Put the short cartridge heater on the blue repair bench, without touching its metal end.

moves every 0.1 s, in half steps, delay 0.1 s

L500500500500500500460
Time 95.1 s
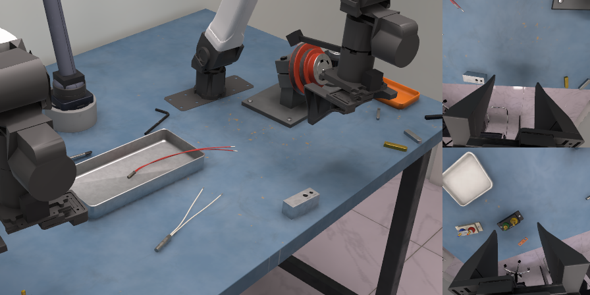C532 R445661443500600502578499563075 L560663534499600499578501562075

L488502500500510500460
L467502500500524500460
L437504499500544500500
L401504496500564500500
L375498491496580497500
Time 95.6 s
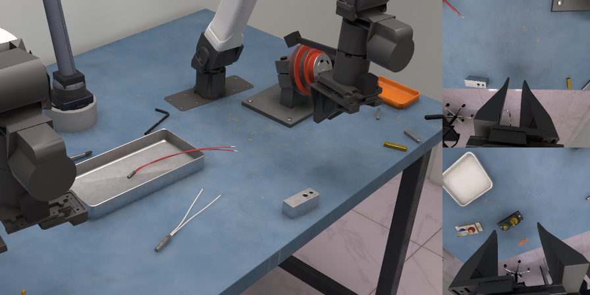C532 R445661443500600502578499563075 L555665534497600502585501553026

L365494489493590496500
L363498491493594496500
L362504494493594496500
L362508494495594497500
L363510493495594497500
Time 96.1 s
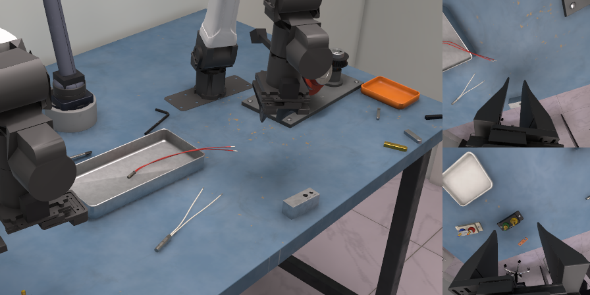C532 R445661443500600502578499563075 L530665533497600502600502506026

L363508491493594496500
L365506489493592496500
L365506489493592496500
L365510489493592496500
L365516489494592499500
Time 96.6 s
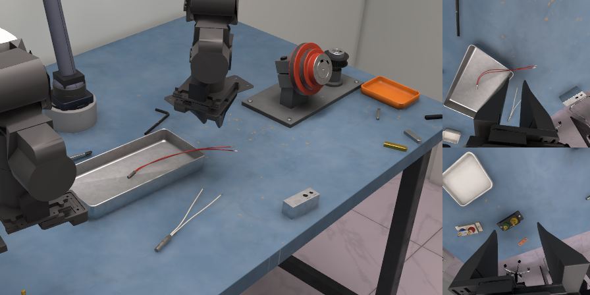C532 R445661443500600502578499563075 L506667532499600502590502456026

L367528491494592499500
L383546493496590497500
L407566493498584498500
L436576495501572496500
L464574495501554496500
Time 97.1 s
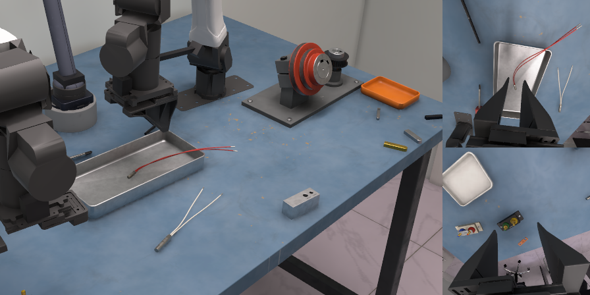C532 R445661443500600502578499563075 L485672532499600500560501420026

L483558492
hold
hold
hold
L501518494
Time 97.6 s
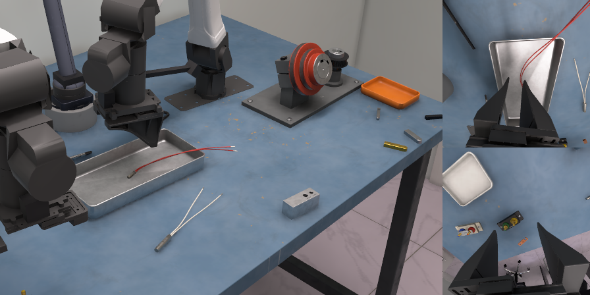C532 R445661443500600502578499563075 L483677531499600500548500412026

L506528491
L511542486503500495500
L513556484503498495500
L513564486503496495500
L513560488501494494500
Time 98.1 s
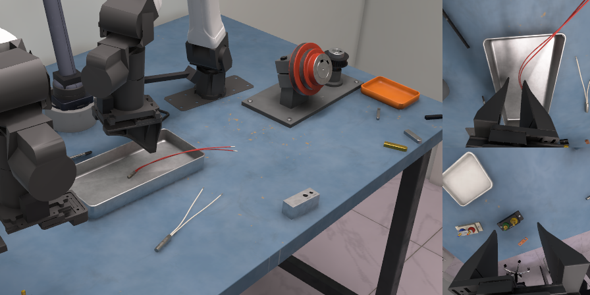C532 R445661443500600502578499563075 L483680529499600500548500412026

L510550490
L508538491
L506530493
hold
hold
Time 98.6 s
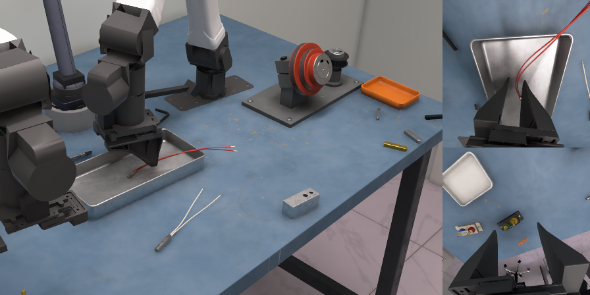C532 R445661443500600502578499563075 L484686528500600499549499413026

hold
hold
L508516502503498496474
hold
hold
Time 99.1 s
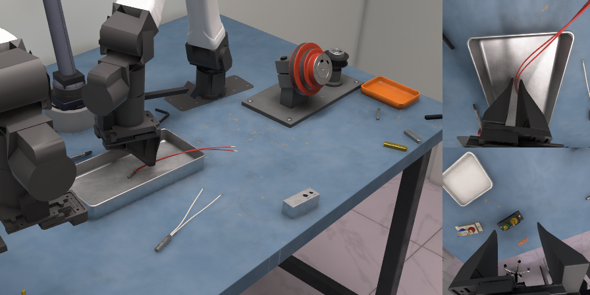C532 R445661443500600502578499563075 L483686528500600499549499413000

hold
L507510504
L506486501
L504458501
L506418499
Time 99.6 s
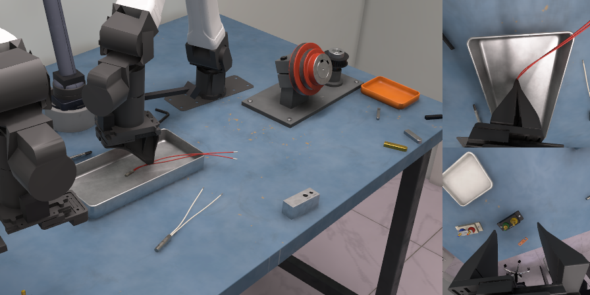C532 R445661443500600502578499563075 L484686528500600499549499413000

L507378497
L511356496
L518348504
L526366513
L533394519
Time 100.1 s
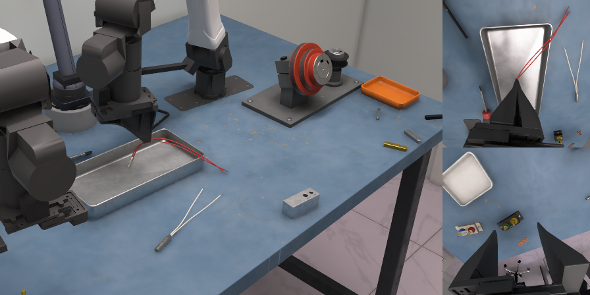C532 R445661443500600502578499563075 L483668525499600497549498413000

L532428523
hold
hold
hold
hold
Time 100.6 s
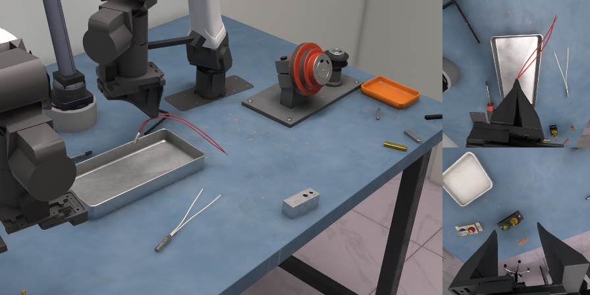C532 R445661443500600502578499563075 L486662528501600502550501413000

hold
hold
hold
hold
hold
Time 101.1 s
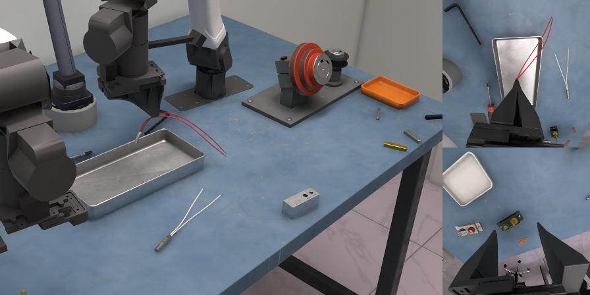C532 R445661443500600502578499563075 L486661528502600503550502413000

hold
hold
hold
hold
hold
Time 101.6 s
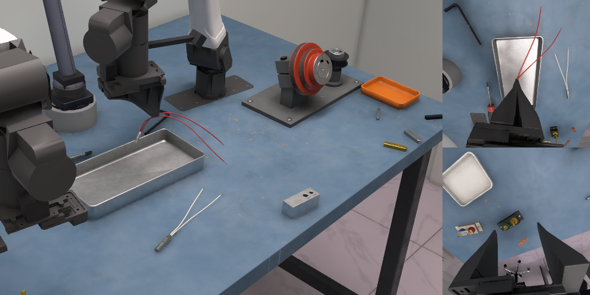C532 R445661443500600502578499563075 L486661528502600503550502413000

hold
hold
hold
hold
hold
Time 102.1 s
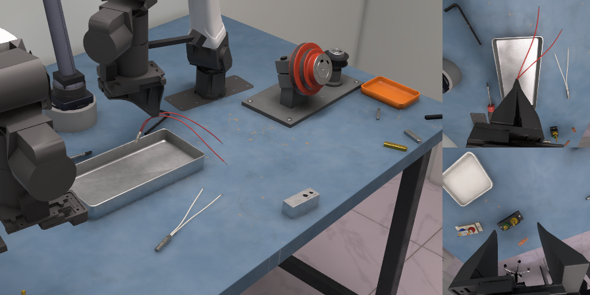C532 R445661443500600502578499563075 L486661528502600503550502413000

hold
hold
L528476493
L555472493
L593472492
L629474496
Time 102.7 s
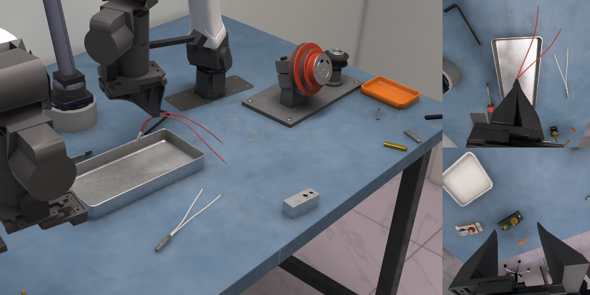C532 R445661443500600502578499563075 L488661528501600502550501414000

L653482502
L663500511
L656524513
L643548511
L613580507
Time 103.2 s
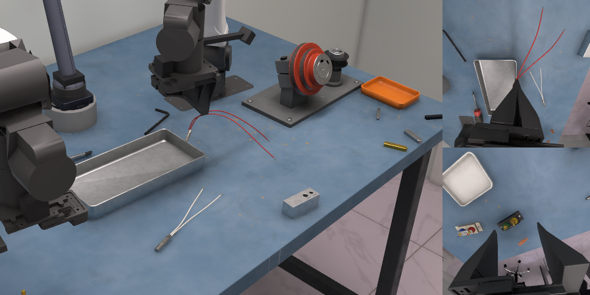C532 R445661443500600502578499563075 L513660528501600502555501416000

L583606503
L553620499
L534622495
L523610488
L519592486
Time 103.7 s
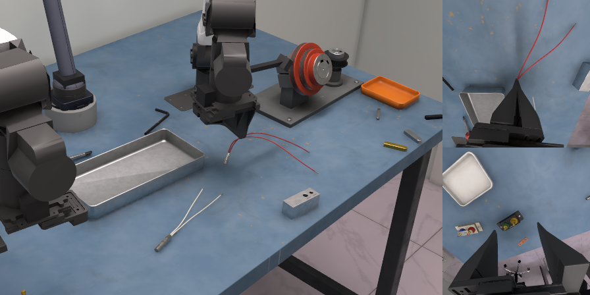C532 R445661443500600502578499563075 L525677533501600506552505414000

L518572483
L515554485
L511538486
hold
hold
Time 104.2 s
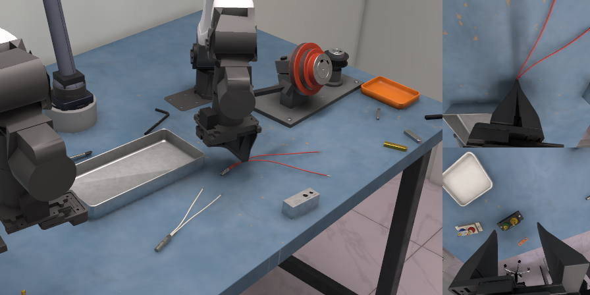C532 R445661443500600502578499563075 L526686532501600501550500413000

hold
hold
hold
hold
L505512507504500501540
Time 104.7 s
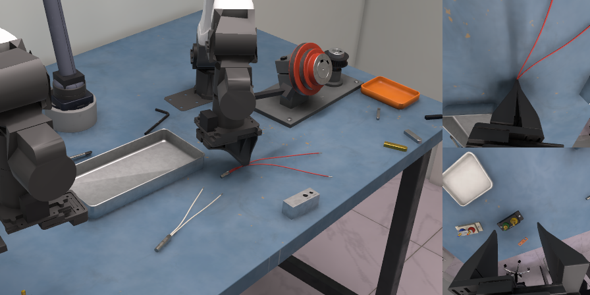C532 R445661443500600502578499563075 L527687530501600498550498413000

L505508507504500501540
L505490507504500501540
L504466509504500501540
L501428515504500501534
L500388520
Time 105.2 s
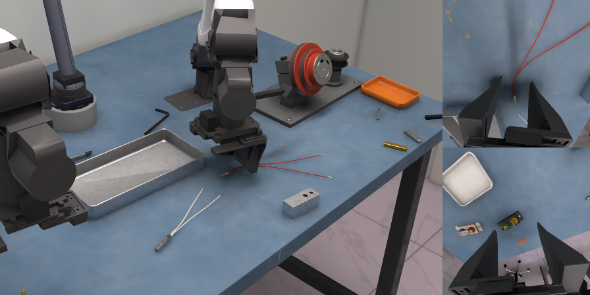C532 R445661443500600502578499563075 L527687531501600499550499413063

L498358528498500500500
L494348540
L492368551
L490400557
L492436551
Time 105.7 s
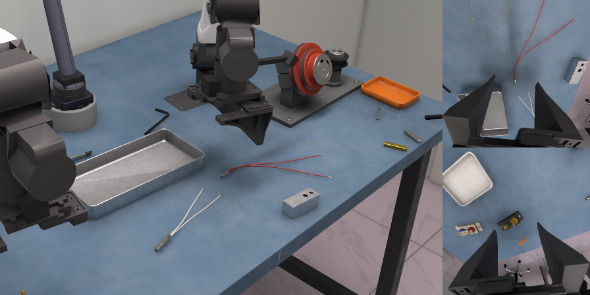C532 R445661443500600502578499563075 L526667533501600496549495413075

hold
hold
hold
hold
hold
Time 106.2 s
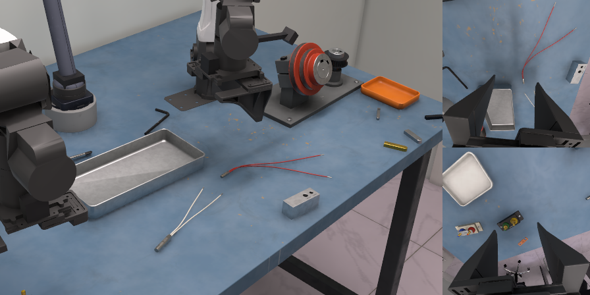C532 R445661443500600502578499563075 L526663539501600502550501413075

hold
hold
hold
hold
hold
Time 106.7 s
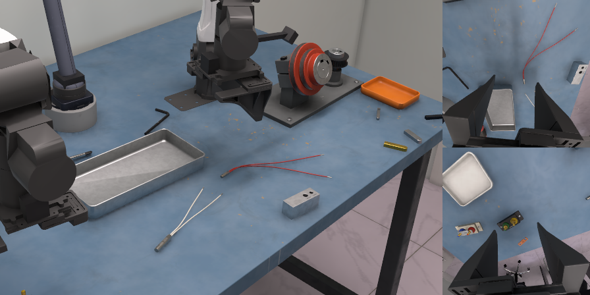C532 R445661443500600502578499563075 L526663539501600502550502413075

hold
hold
hold
hold
hold
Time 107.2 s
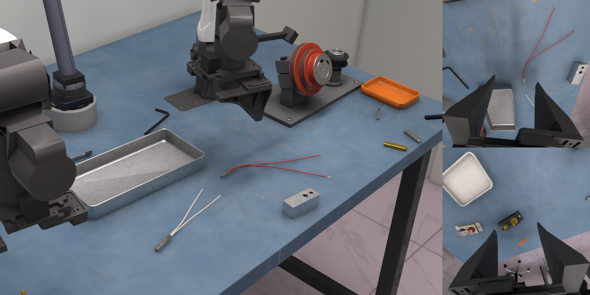C532 R445661443500600502578499563075 L526663539501600502550501413075

done
